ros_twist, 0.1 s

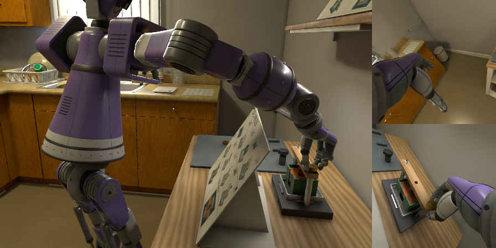R 187 -676 1017, 1 1 -100, 91 -42 0, 29, tips 16 24 125, 24 69 125, 6 69 125, -10 41 61. L 463 227 1122, 0 0 -100, -100 0 0, 96, tips 15 12 123, 21 -106 124, 4 -106 125, -13 -107 122. Base. Camera -619 -858 1356, 75 59 -29, 62 -79 2

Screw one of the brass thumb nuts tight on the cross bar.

right_twist: {linear: {x: 0.006, y: 0.005, z: -0.002}, angular: {x: 0.04, y: 0.02, z: 1.36}}
right_gripper: {position: 0.029}
right_thumb: {thumb_x: -0.015, thumb_y: 0.006, thumb_z: 0.000}
right_index: {index_x: 0.000, index_y: 0.000, index_z: 0.000}
right_middle: {middle_x: 0.000, middle_y: 0.000, middle_z: 0.000}
right_ring: {ring_x: 0.000, ring_y: 0.000, ring_z: 0.000}
left_twist: {linear: {x: 0.000, y: 0.000, z: 0.000}, angular: {x: 0.00, y: 0.00, z: 0.00}}
left_gripper: {position: 0.096}
left_thumb: {thumb_x: 0.000, thumb_y: 0.000, thumb_z: 0.000}
left_index: {index_x: 0.000, index_y: 0.000, index_z: 0.000}
left_middle: {middle_x: 0.000, middle_y: 0.000, middle_z: 0.000}
left_ring: {ring_x: 0.000, ring_y: 0.000, ring_z: 0.000}
cmd_vel: {linear: {x: 0.000, y: 0.000}, angular: {z: 0.00}}
